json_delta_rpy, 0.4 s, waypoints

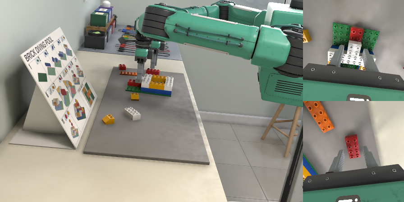R 606 -340 58, 0 0 -100, 8 -100 0, 46. L 609 -112 68, 0 0 -100, 16 -99 0, 46. Base. Camera 239 1287 523, 20 -91 -37, -96 -25 10

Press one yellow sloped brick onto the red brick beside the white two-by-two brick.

{"right": {"position": {"x": 0.4, "y": -0.1, "z": -0.5}, "rotation": {"roll": 0.1, "pitch": 0.2, "yaw": 0.1}}, "left": {"position": {"x": -4.6, "y": 26.9, "z": 57.8}, "rotation": {"roll": 0.1, "pitch": 0.0, "yaw": 20.0}}, "base": {"forward": 0.0, "left": -0.1, "turn_left": 0.0}}
